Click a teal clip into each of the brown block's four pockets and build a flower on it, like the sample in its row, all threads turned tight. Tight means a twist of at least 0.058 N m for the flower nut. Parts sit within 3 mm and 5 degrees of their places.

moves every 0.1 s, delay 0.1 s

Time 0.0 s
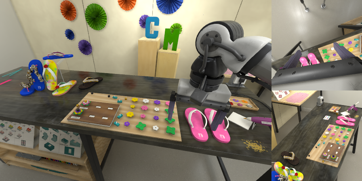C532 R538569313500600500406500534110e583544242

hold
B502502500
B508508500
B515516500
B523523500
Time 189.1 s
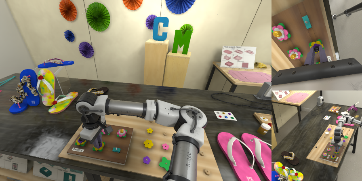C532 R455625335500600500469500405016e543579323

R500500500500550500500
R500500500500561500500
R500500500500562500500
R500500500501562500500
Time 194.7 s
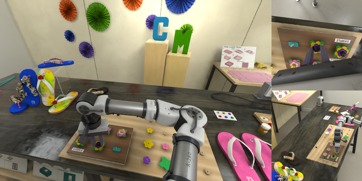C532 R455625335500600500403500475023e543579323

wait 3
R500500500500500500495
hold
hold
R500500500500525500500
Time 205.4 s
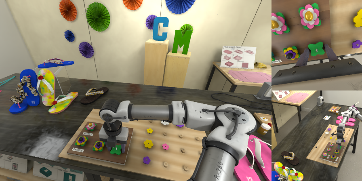C532 R475630331500600500599500486054e562565308

R502478501
R516472504500496500503
R538477510500489500500e526501473
R556486514500483500500e536511463
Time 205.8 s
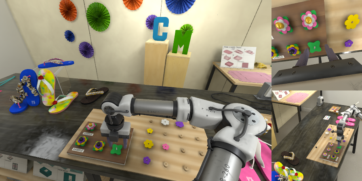C532 R483621332500600500600500493054e568563302

R564494516500481500500
R561501515500482500500
R552507513500484500500
R537513509500488499500
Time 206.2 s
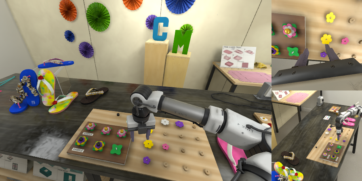C532 R507620338499600500598501519057e581569286

R520517505500494499500
R508516502500498499500
R502512501
R501506501
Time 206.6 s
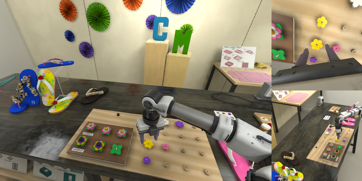C532 R513627340500600500597500524057e583573283

R500502500500500500500
hold
hold
R499507500500499500500
R499513501
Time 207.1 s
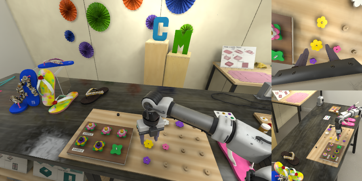C532 R513628340500600500597500525057e583573283

R499516501
R500514500
R500508500
hold
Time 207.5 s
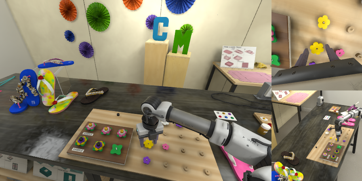C532 R513633340500600500597500525057e583576283

R500500500
R500500500500500500481
hold
R500500500
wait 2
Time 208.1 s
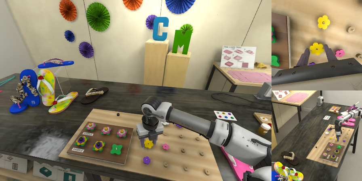C532 R513633340500600500597500525043e583576283

hold
R500500500500500500492
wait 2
R499485500500499500500
R495470499500498500500e497488503
R477465495500492500500
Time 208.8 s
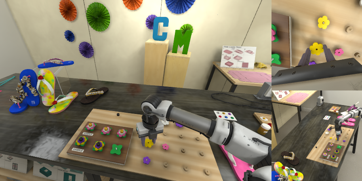C532 R512628340500600500596500526043e582573283

R457470489500485500500
R442482486500480500500
R437494484500478500500
R442501485500479500500
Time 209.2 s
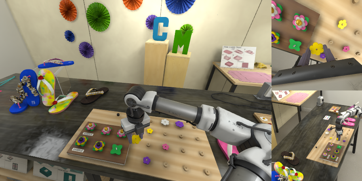C532 R490619335500600500586499550043e572568298

R451503488500483500500
R468506492499489501500
R483510496499494501500
R494510499500497501500
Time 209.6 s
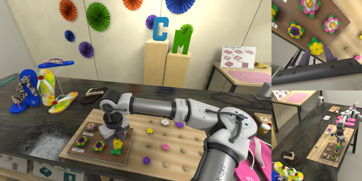C532 R476622331500600500576500565043e563568308

R499507499
R500504499
hold
hold
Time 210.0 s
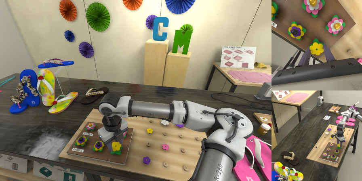C532 R475624331500600500575500566043e563569309

hold
R501501501500501500500
R501504501
R501511500
R500515500
R500511500
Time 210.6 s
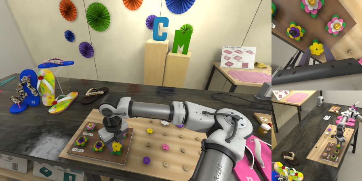C532 R476627331500600500576500565043e563571309

R500504500
hold
hold
R500500500500500500510
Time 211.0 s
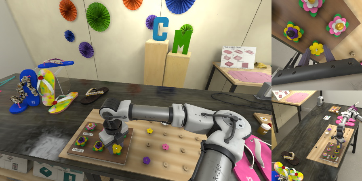C532 R475629331500600500576500565043e563571309

hold
hold
hold
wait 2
R501494500
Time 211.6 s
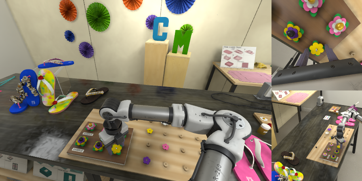C532 R475629331500600500576500565053e563571309

R501482500e499495499
R513476496500501500491
R532480490500503500500
R549487485500505500500
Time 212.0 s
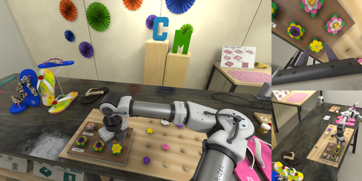C532 R479621330500600500576500565053e568568303

R555495483500505500500
R554501483499505500500
R548507485499504500500e530514450
R536512489499503499500e522515462
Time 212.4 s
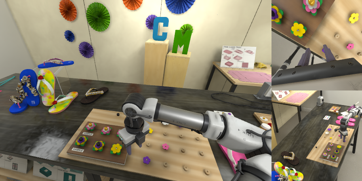C532 R501620323499600500581500559044e584572281

R521518493e511513479
R508517497e506510491
R502511499500500500500
R500505500
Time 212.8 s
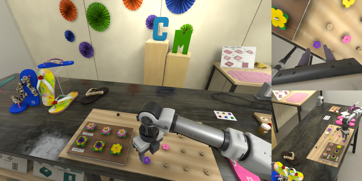C532 R509626320500600500582500557044e587577275

hold
hold
hold
R499507501
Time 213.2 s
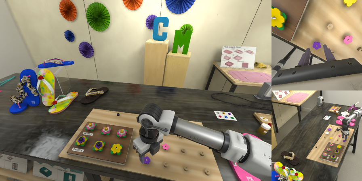C532 R509627320500600500582500557044e587577275

R499513501500499500500
R499516500500498500500
R500514500
R500508500
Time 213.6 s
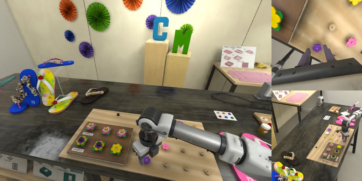C532 R509633320500600500581500559044e587579275

hold
hold
R500500500500500500481
hold
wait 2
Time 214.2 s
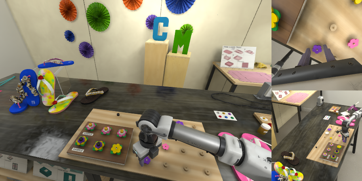C532 R509633320500600500581500559038e587580275

hold
hold
R500500500500500500492
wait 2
R500487500
R496473502500501500500
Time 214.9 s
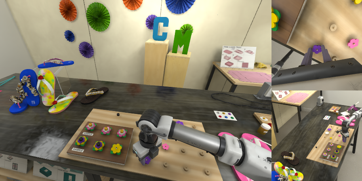C532 R509633320500600500581500559030e587579275

R482466506500503500500
R465468511500506500500
R451480516500508500500
R444493517500509500500
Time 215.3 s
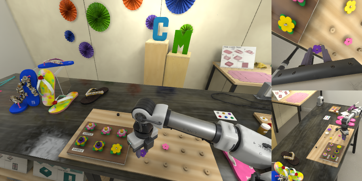C532 R499620324500600500584500554030e579569289

R446500516500509500500
R453502514500508500500
R468507510501505500500e475501527
R483512506501503500500e487507515
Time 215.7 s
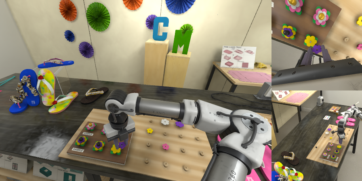C532 R478620330500600499590500543030e563565307

R494511502e497506505
R499507501
R500503500
hold
